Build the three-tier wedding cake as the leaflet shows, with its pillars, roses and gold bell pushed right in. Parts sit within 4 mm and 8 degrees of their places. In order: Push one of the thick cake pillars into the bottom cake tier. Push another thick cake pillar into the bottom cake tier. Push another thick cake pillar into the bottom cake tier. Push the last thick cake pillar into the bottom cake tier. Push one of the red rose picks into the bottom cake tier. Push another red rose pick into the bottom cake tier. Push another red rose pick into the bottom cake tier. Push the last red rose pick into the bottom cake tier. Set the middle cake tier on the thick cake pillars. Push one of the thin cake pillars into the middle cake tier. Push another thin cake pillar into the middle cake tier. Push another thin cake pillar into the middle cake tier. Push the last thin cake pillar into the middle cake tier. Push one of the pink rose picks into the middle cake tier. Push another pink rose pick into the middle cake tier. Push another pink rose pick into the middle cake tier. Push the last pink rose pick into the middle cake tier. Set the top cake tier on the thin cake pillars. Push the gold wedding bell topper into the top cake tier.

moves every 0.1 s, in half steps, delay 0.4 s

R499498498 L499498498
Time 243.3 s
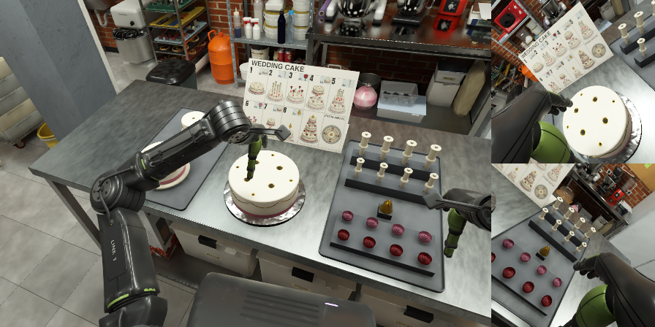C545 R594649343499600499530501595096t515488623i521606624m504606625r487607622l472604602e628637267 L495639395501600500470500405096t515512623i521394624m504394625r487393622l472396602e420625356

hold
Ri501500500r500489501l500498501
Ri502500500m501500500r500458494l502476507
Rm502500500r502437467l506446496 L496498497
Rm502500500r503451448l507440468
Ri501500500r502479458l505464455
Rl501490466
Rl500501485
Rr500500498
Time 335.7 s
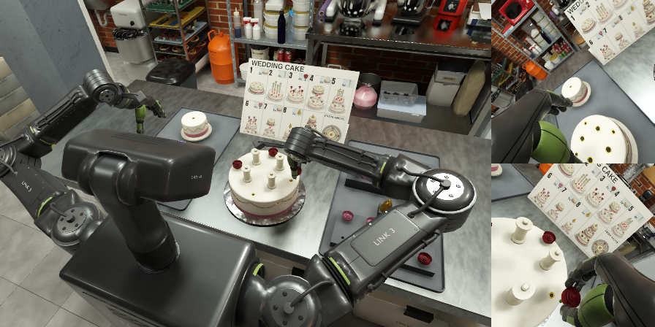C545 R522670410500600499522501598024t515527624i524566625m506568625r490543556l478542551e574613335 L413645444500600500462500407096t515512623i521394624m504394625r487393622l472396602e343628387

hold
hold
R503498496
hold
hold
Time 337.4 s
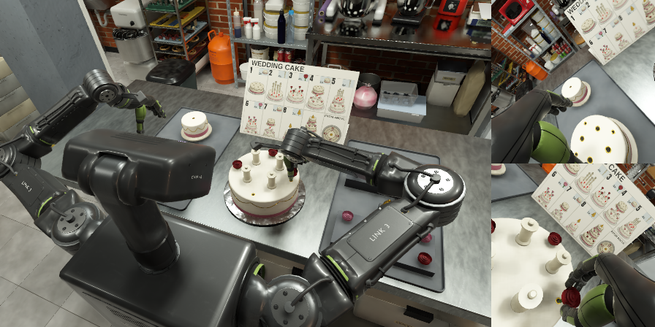C545 R521674413499600498521502598024t515527624i524566625m506567625r490543556l478542551e573614338 L414644443500600500462500407096t515512623i521394624m504394625r487393622l472396602e343628387

R501510497
R501508497
R501508497500500500500
R501510497
R501510497
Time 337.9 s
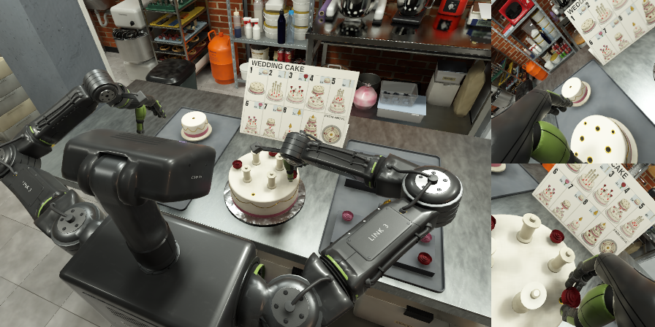C545 R521676413499600498521502598024t515527624i524566625m506567625r490543556l478542551e573616338 L414644443500600500462500407096t515512623i521394624m504394625r487393622l472396602e343628387

R501506497
hold
R503502496
Rt499509498m500495498
Rt499510498i500496500m500494498
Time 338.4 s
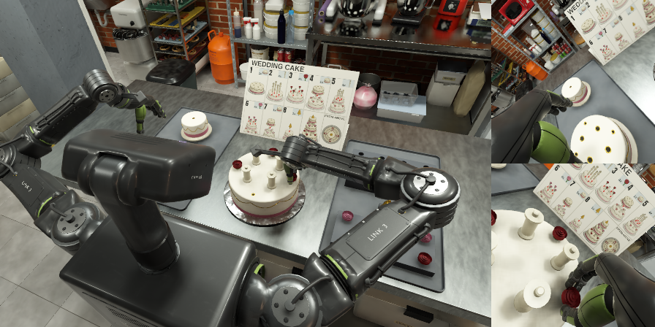C545 R521680413499600498521503598024t515527624i524566625m506567625r490543556l478542551e573617339 L414644443500600500462500407096t515512623i521394624m504394625r487393622l472396602e343628387

R501500497t500505499i500498500m500497499
R501498497t501500500i500500499m500500501
R503496496t500498500i500503499m500502500
Rt500496500i500505500m500504500
Rt500493500i500508501m500507500r500499502l500499501
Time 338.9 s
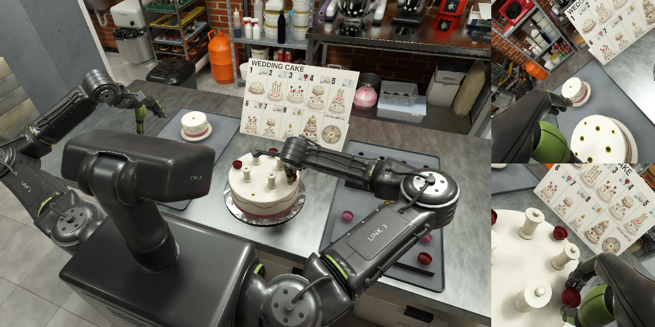C545 R520680413499600498521502598024t514527624i524565625m506567625r490543556l478542551e573618339 L414644443500600500462500407096t515512623i521394624m504394625r487393622l472396602e343628387

Rr500497503l500498504
Rr500498506l500499503
Rr500499504l501499505
R501488497t500498500i500502500m500502500
R501468497r500500502l501499504
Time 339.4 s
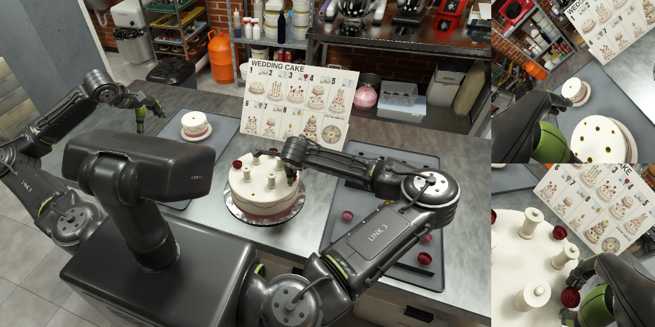C545 R521680413499600498521503598036t515521624i524572625m506573625r490542557l478541552e573617339 L414644443500600500462500407096t515512623i521394624m504394625r487393622l472396602e344628387

R519458484500502500500m500501500r500500502l500500502
R548462462r500500502l500500502e525482446
R572476441500504500500r500500502e537492420
R581490433500504500500r500500502
R585500433500504500500
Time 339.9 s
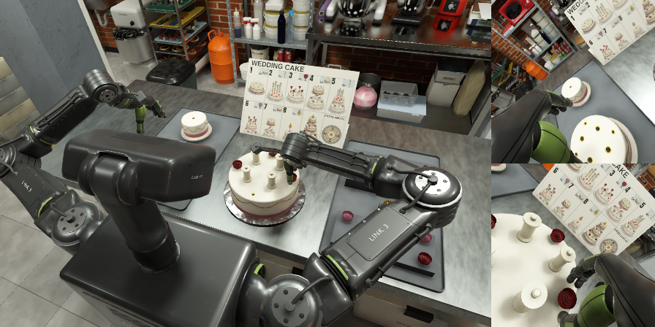C545 R521676413499600498521503598043t515518624i524576625m506577626r490540563l479539558e573616338 L414644443500600500462500407096t515512623i521394624m504394625r487393622l472396602e343628387

R584504434500506500500
R584506434499506498500
R584508434499506498500
R582510435500506500500
R582510435500506500500
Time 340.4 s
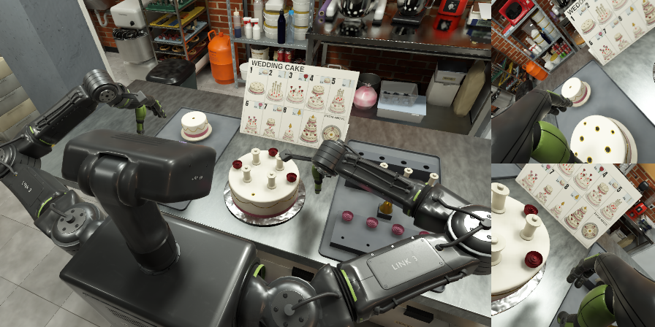C545 R541672397499600498525502597044t515517624i524576625m506577626r490540566l479539560e583617317 L414644443500600500462500407096t515512623i521394624m504394625r487393622l472396602e343628387

R582510435500506500500
R582510435500506500500
R584510434501506497500
R582512435501506497500
R582512435500506500500
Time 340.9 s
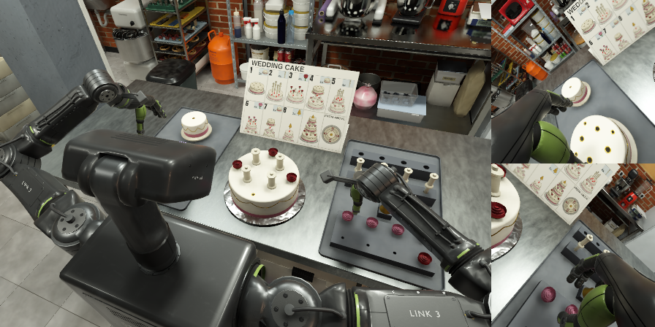C545 R563675380499600499530502595044t515517624i524576625m506577626r490540566l479539560e586626289 L414644443500600500462500407096t515512623i521394624m504394625r487393622l472396602e343628387

R581514433500504500500e470530437
R576518437500504500500e472530445
R574520441499504498500e475526457
R559522452499504498500
R538524469
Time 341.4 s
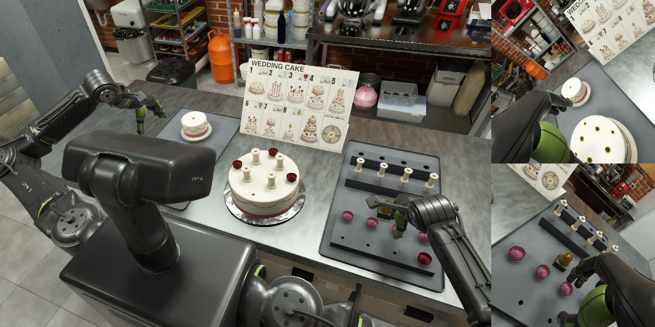C545 R586678362499600499535501593044t515517624i524576625m506577626r490540566l479539560e580634266 L414644443500600500462500407096t515512623i521394624m504394625r487393622l472396602e344628387

R519518484
hold
hold
hold
hold
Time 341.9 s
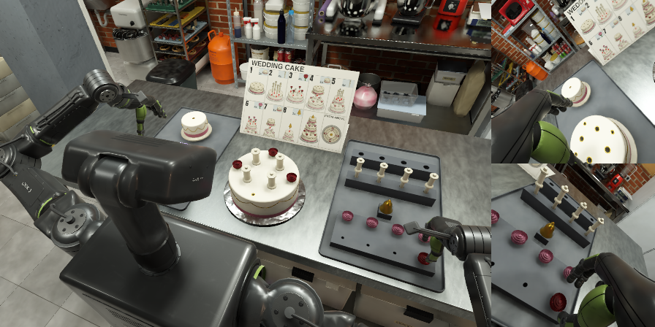C545 R602685350500600499538501592044t515517624i524576625m506577626r490540566l479539560e575640255 L414644443500600500462500407096t515512623i521394624m504394625r487393622l472396602e344628387

hold
R497498499
R496498500
hold
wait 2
R500512500502500499500
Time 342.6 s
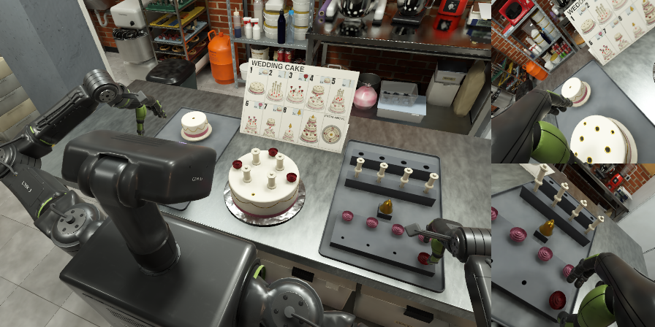C545 R602685350500600499538501592044t515517624i524576625m506577626r490540566l479539560e574640255 L414644443500600500462500407096t515512623i521394624m504394625r487393622l472396602e344628387

R501526502
R500538500
R500540500t500506500i500494500m500494500
R500536500t500512500i500488500m500488500
R498526501t500512500i500488500m500487500
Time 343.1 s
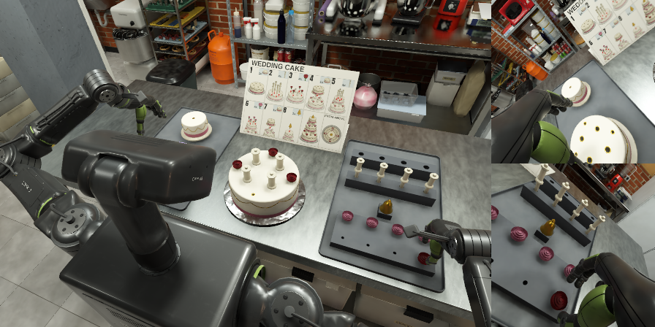C545 R602687350500600500538500592044t515517624i524576625m506577626r490540566l479539560e574640254 L414644443500600500462500407096t515512623i521394624m504394625r487393622l472396602e344628387

R497514499t500502499i499498499m500498499
Rt501505498i499499499m500498498r500500499l500500499
Rt501511497i499498499m500496498r500500497l501500497
Ri499496499m500495498
Rt501511498i499495499m500494498r500500497l501500497
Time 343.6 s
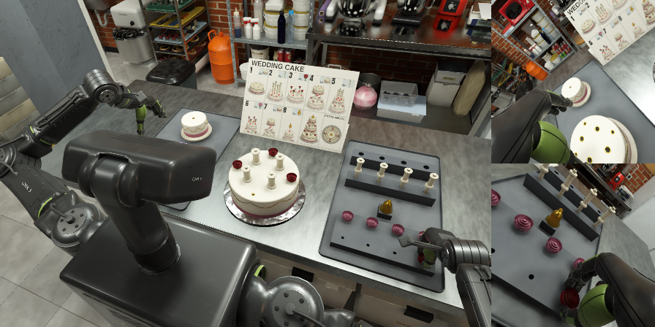C545 R602696351500600500538500592025t515526625i524565626m506567626r490540566l479539560e575639255 L414644443500600500462500407096t515512623i521394624m504394625r487393622l472396602e344628387

Rt500510498i499494499m500493498r500500497
Rl500500498
Rt500508498i500496499m500495498r500500497l500500498
Rt500507499i500498500m500496499l500500498
Rr500501497l500501498
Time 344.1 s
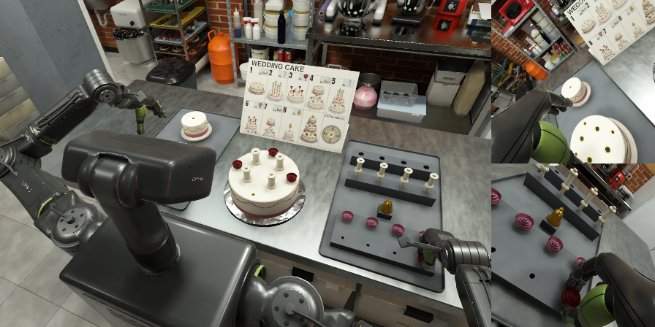C545 R602697350500600500538500592024t515528624i523566625m506567625r490540562l479539556e575639255 L414644443500600500462500407096t515512623i521394624m504394625r487393622l472396602e344628387

R499494498i500497499l500501498
R499478498t500507498
R498456501r499501499l500501499
R483434506e499506498
R462424514e503508507
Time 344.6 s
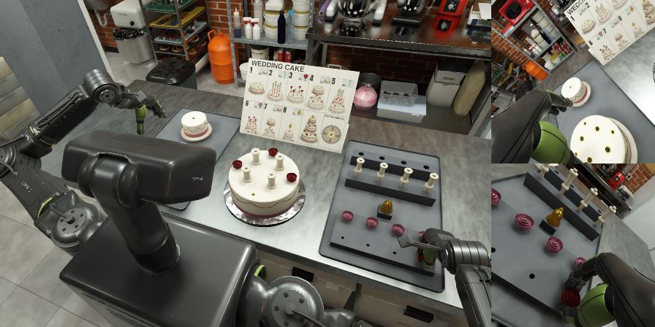C545 R602697350500600500538500592024t515527624i524566626m506567625r491540558l479540553e575639255 L414644443500600500462500407096t515512623i521394624m504394625r487393622l472396602e344628387

R439432525r500502499l500501499
R420444536500500500500t500509498m500495498
R408458539t500510497i499496499m500494498
R404466541t500511497
R401472543t500512497i499495499m500493498
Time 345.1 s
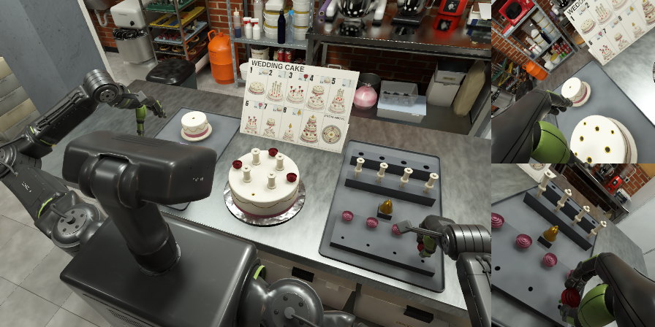C545 R596682353500600500538500592024t515527624i524565625m506567625r490542557l478541552e575640255 L414644443500600500462500407096t515512623i521394624m504394625r487393622l472396602e344628387

R401476543
R403480542t501511498
R400482541501500502500
R400482541e518448598
R400482541e510444610
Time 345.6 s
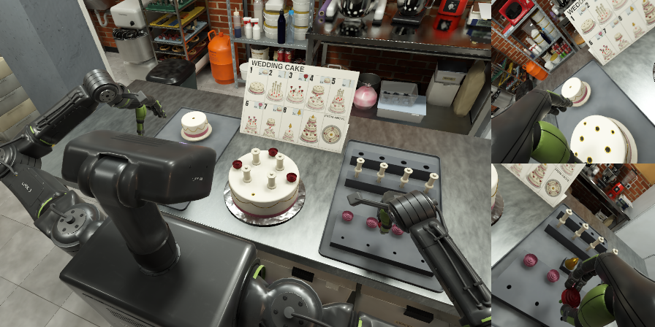C545 R574673363501600500538500592023t514528624i524565625m506567625r490543556l478542551e581634266 L414644443500600500462500407096t515512623i521394624m504394625r487393622l472396602e344628387

R403480542e500442617
R400482541
R400482541
R400482541
R400484541e449456622
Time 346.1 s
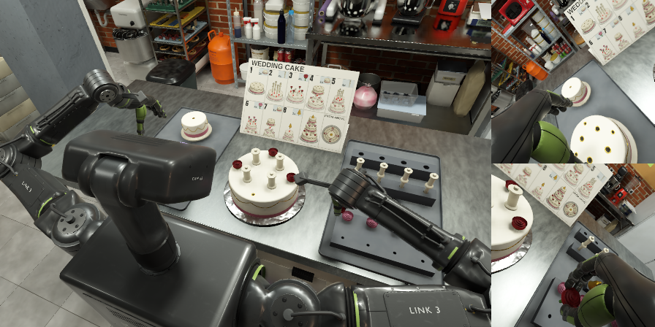C545 R544668375500600500538500592023t515528624i524565625m506567625r490543556l478542551e586622291 L414644443500600500462500407096t515512623i521394624m504394625r487393622l472396602e344628387

R402486540e438456611
R402490540e431466606
R402496540503498501500e423476599
R407510538e423488590
R418522532501500502500e429502578
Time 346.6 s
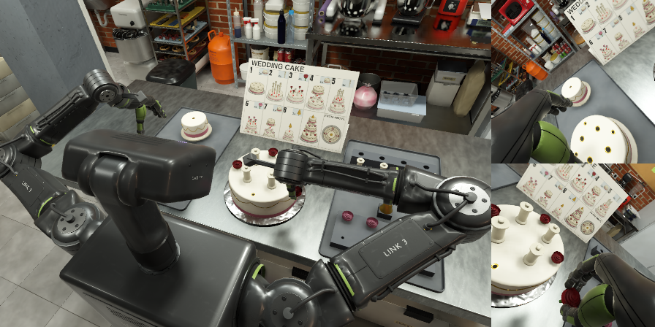C545 R517664387500600500538500592023t515528624i524565625m506567625r490543556l478542551e578608325 L414644443500600500462500407096t515512623i521394624m504394625r487393622l472396602e344628387

R448530520e452512552
R475532508
R496518500
R501504497
hold
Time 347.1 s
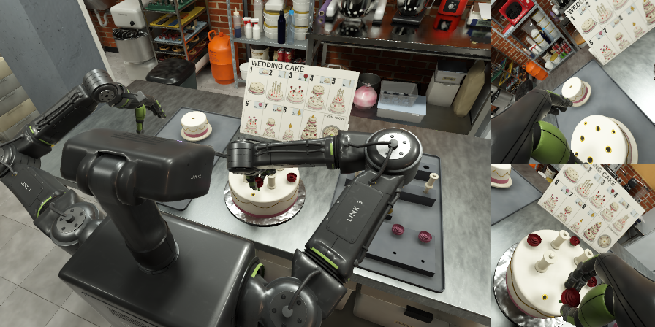C545 R493667398500600500538500592023t515528624i524565625m506567625r490543556l478542551e557603351 L413644443500600500462500407096t515512623i521394624m504394625r487393622l472396602e344628387

hold
hold
hold
R503498496
R505498496
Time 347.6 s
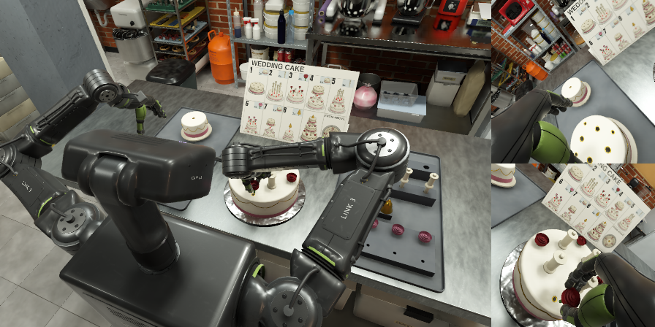C545 R491670399500600500538500592023t515528624i524565625m506567625r490543556l478542551e554605355 L414644443500600500462500407096t515512623i521394624m504394625r487393622l472396602e344628387

hold
hold
hold
R501500497
R500504500498500501500
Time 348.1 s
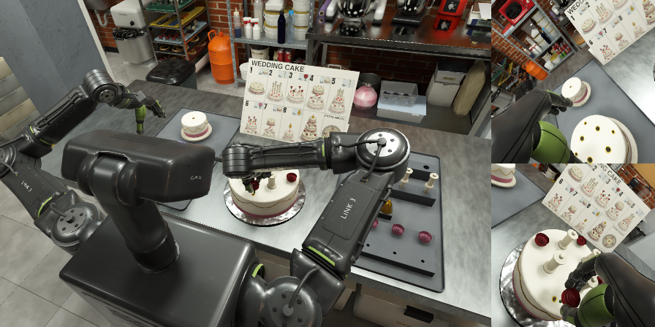C545 R491670399500600500538500592023t515528624i524565625m506567625r490543556l478542551e554605355 L414644443500600500462500407096t515512623i521394624m504394625r487393622l472396602e344628387

R501508502
R502508504497500504500
R500506504497500504500
R499506503496500502500
R500508500
R500508500
R502508499501500502500
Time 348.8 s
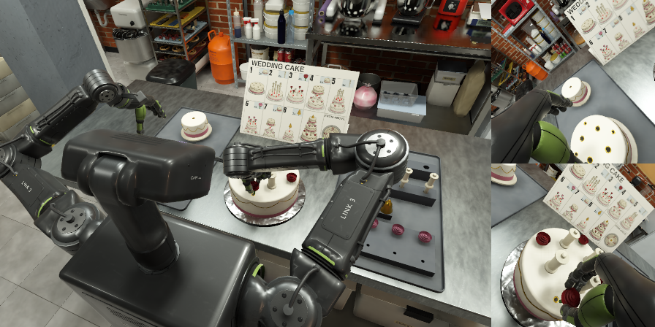C545 R491672399499600499538502592023t515528624i524565625m506567625r490543556l478542551e555607355 L414644443500600500462500407096t515512623i521394624m504394625r487393622l472396602e344628387

R501510497
R503512496
R501496497
Rt500511497i500499500
hold
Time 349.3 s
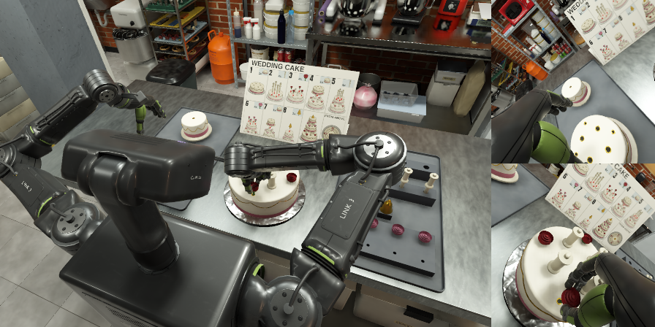C545 R491674400497600497538504592023t515528624i524565625m506567625r490543556l478542551e555608356 L414644443500600500462500407096t515512623i521394624m504394625r487393622l472396602e344628387

R503498496
Rm499492497
hold
R500496496
R502488495
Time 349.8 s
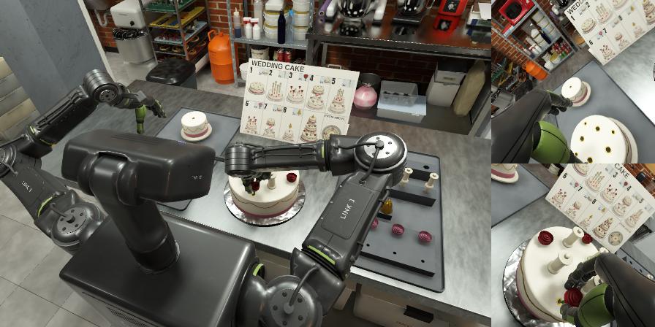C545 R491674401497600497538504592021t515528624i524563625m506567625r490543556l478542551e555609356 L414644443500600500462500407096t515512623i521394624m504394625r487393622l472396602e344628387

R501482493
R504480489
R505484487
hold
R503496496
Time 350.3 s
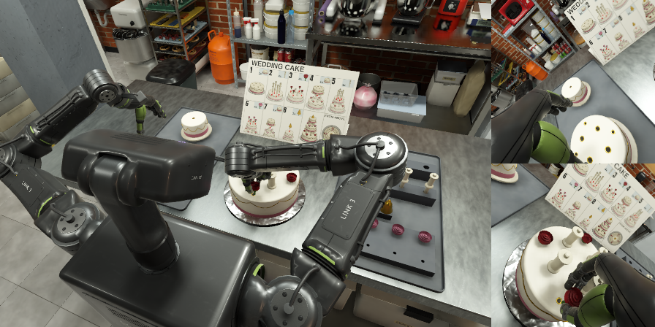C545 R491673400497600497538504592021t515529624i524563625m505568625r490543556l478542551e555608356 L414644443500600500462500407096t515512623i521394624m504394625r487393622l472396602e344628387

hold
hold
hold
R497502499t498510497
R496504500503500501500
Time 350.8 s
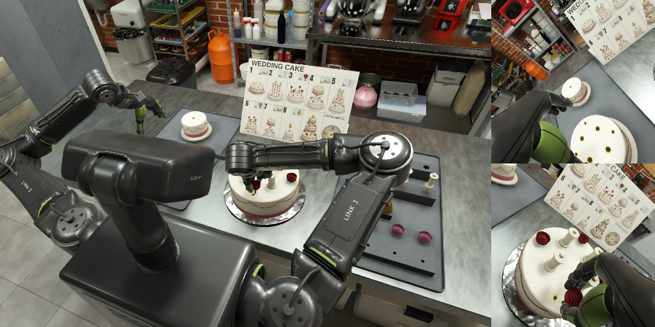C545 R492671399497600497538504592021t515529624i524563625m505568625r490543556l478542551e556607354 L414644443500600500462500407096t515512623i521394624m504394625r487393622l472396602e344628387

R494506501504500500500
R495506503
R495506503504500498500
R496506502504500500500
R497508499504500500500
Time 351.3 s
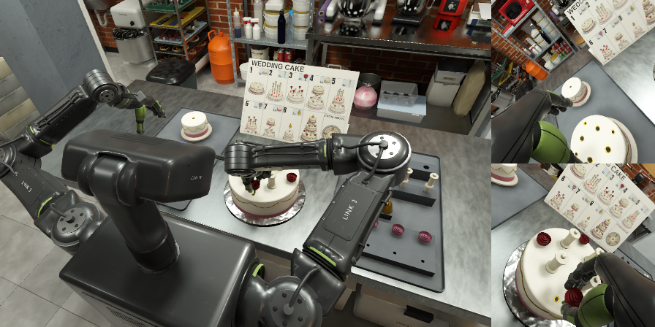C545 R491671399497600498538503592021t514529624i524563625m505568625r490543556l478542551e555607355 L414644443500600500462500407096t515512623i521394624m504394625r487393622l472396602e344628387

R499508498
R499508498
R501508497
R501510497
R501510497
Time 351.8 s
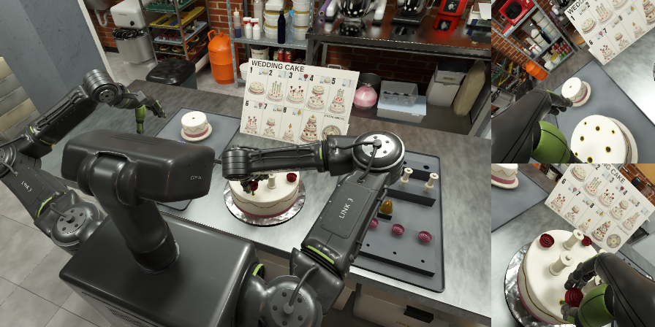C545 R489674400498600501538500593021t514529624i524563625m505568626r490543556l478542551e554608357 L414644443500600500462500407096t515512623i521394624m504394625r487393622l472396602e344628387

R501510497
R501508497
R500508496
R501508497
R501510497
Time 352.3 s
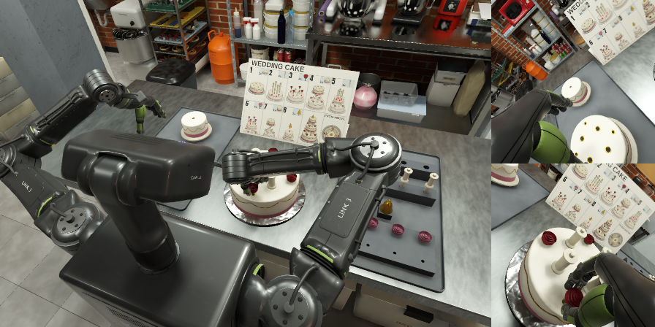C545 R489677401498600501538500592021t514529624i524563625m505568626r490543556l478542551e553610357 L414644443500600500462500407096t515512623i521394624m504394625r487393622l472396602e344628387

R501508497
R501504497
hold
hold
hold
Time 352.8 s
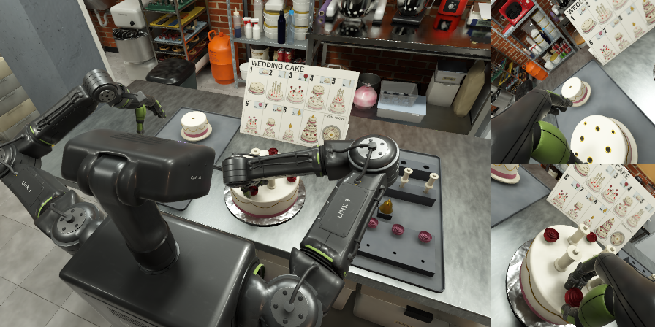C545 R489680401498600501538499593021t514529624i524563625m505568626r490543556l478542551e553612358 L414644443500600500462500407096t515512623i521394624m504394625r487393622l472396602e344628387

R501500497
R501502497
R503504496
R503504496
R501498497
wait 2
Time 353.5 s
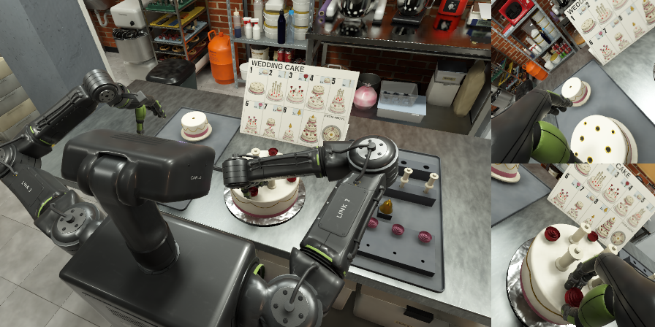C545 R489681401498600501538500593021t514529624i524563625m505568625r490543556l478542551e553613359 L414644443500600500462500407096t515512623i521394624m504394625r487393622l472396602e344628387

hold
hold
hold
R501496497t500509498
Rt500504499i500499500m500497499
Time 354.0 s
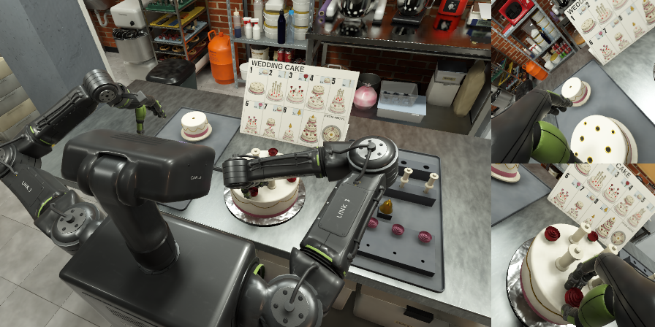C545 R489681401498600501538500593021t514529624i524563625m505568625r490543556l478542551e553613359 L414644443500600500462500407096t515512623i521394624m504394625r487393622l472396602e344628387

R503496496t500499500i500501500m500501500
R503496496t500497500i500503500m500503500
Rt500496500i500505500m500504500
Rt500492500i500510500m500507500r500498504l501498502
Rt501493500m501504500r500499503l500499502
Rr500498507l500498505
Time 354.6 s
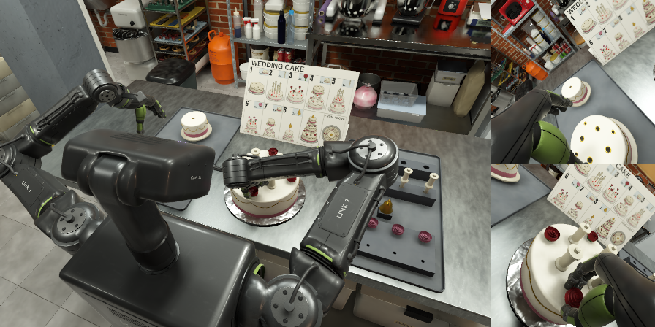C545 R489680401498600501538500593024t514527624i524563625m505569626r490543556l478542551e553613358 L414644443500600500462500407096t515512623i521394624m504394625r487393622l472396602e344628387

R501496497r500499505 Lt500495501i500505501m500506500r500506500l500504502
R501486497i500501501r500500504 L504504500503494496500t500496501i500504501m500501500
R501474497r500500502l501500502 L509510505504486494500t500478504i500512503m500508500r500508500l500505503
R500462496r500500502 L513516509506478488500t500494500i500506500m500505500l500504502
R501452497t500494501i500506500m500506500l500500502 L516518510507472486500i500503499m500505500r500504500l501500500
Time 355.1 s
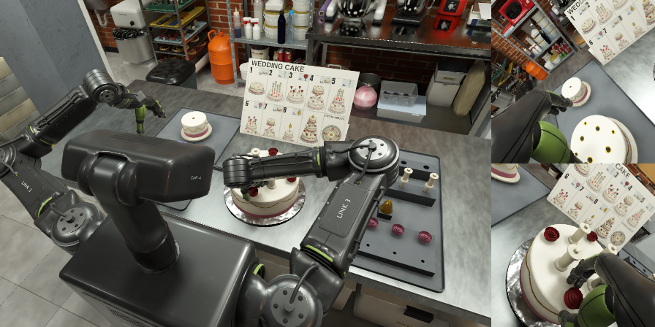C545 R489680401498600501538500593040t515519624i524574625m506575625r490541562l478540555e553613358 L414644443500600500462500407096t515512623i521395624m504394625r487393622l472396602e344628387

R500448504501504502500t500482501i500518500m500518500r500499501l500500502 L513520509508470485500t500505499i500498499m500501500l500502501
R500448513504508505500t500480500i500520499m500519499 L513518509508470485500t500485501i500507501m500507500
R497458530508512507500i500513499m500513499r500500501 L512518507507468483500t500501500i500501500m500502500l500502501
R495472545510516511500m500505500e484492508 L514518507507468483500i500498499
R493482550510518513500 L512518507508470485500
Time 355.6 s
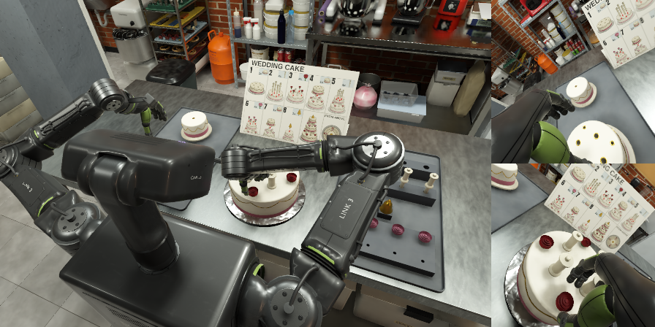C545 R489671401498600502538499592048t515515625i524578626m506579626r490541565l478539558e554609357 L416649446509599505480507402082t515501625i521405625m504402625r488403622l472401605e343629387

R493486550512520512500 L512516507508470485500i500498500
R494490547512520512500 L512516507508468485500
R495492545512520512500 L512516506508468485500
R494494543512520512500 L512516506508470485500
R494494543512518512500 L513516505507470483500
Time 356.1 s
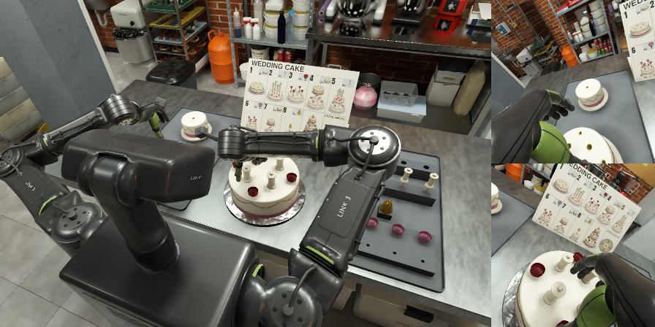C545 R487663412490599510551497586083t515497624i524595625m506596625r490540566l478539559e551606357 L420654450521596517510515402082t515502625i521404625m504405625r488404622l472403606e344631388

R494496543512518512500 L514518507507468483500
R493496545512520512500 L512518507508468485500
R492496548514520511500e471508518 L515518508508470485500e525508526
R492496548512518512500 L515520508508470485500
R493494545511516510500 L515520508507470486500
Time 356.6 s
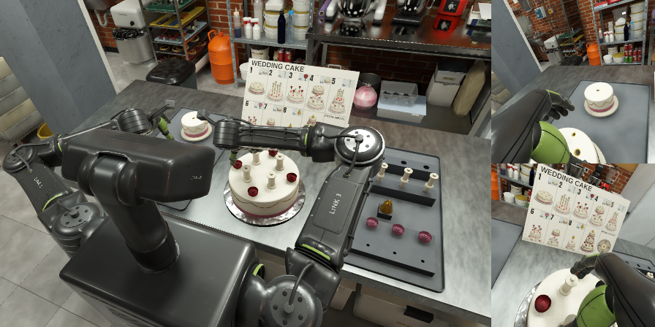C545 R485662424483596522565495576083t515497624i524595625m506596625r490540566l478539559e546609362 L423658452528591529538518409083t515502625i521404626m504405625r488404622l472403606e347634392

R496496542509514509500 L515522508507472486500
R495496531507510506500 L514516507506480490500
R496498520504506503500 L510512502504486494500
R499498507503502501500 L504504500
R500496500
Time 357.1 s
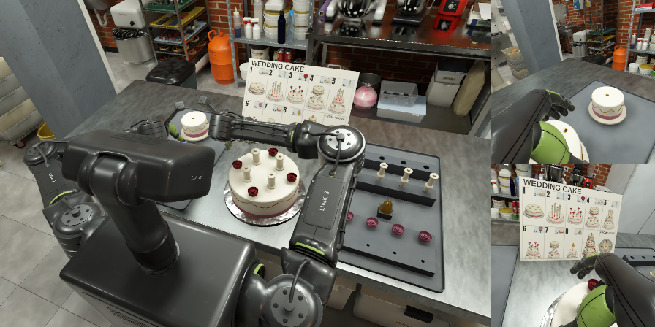C545 R483661438478591535578495563083t515497624i524595625m506596625r490540566l478539559e540612366 L427664456530585544565516425083t515502625i521404626m504405625r488404622l472403606e355637399

hold
hold
hold
hold
L503496496
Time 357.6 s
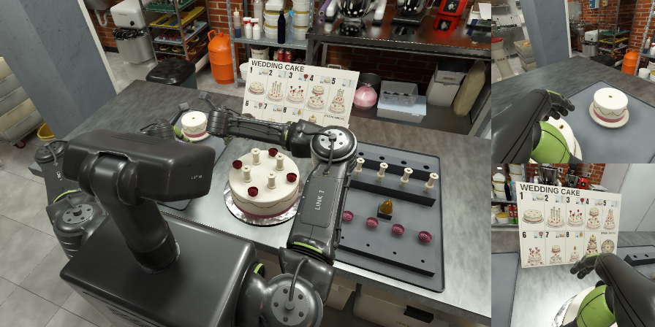C545 R482661444477589539581495559083t515497624i524595625m506596625r490540566l478539559e536614368 L428667458529581550574514434083t515502625i521404626m504405625r488404622l472403606e359639402

L505496496
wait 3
Lm500501500
Lt500502500i499497500m500514498r500508500l500501501
Lt500506499i496494499m500539482r500534492l502519504
Lt500508499i495492499m501545463r502552469l506548493
Lt500508498i496494498m502531458r502542452l507555467
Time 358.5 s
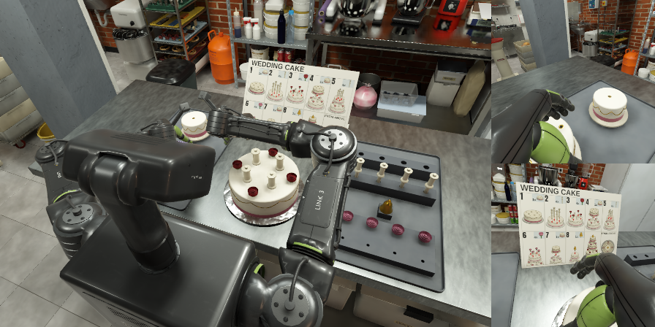C545 R482661444477589539581495559083t515497624i524595625m506596625r490540566l478539559e536614368 L429667458529581550573514434083t515502625i521404626m504405625r488404622l472403606e360639402

Lt500504499m502513473r502519457l504532452
Ll501508465
Lm500501494l499497486
Lm500500495r500500498l501500498
Lr500500499l501500498
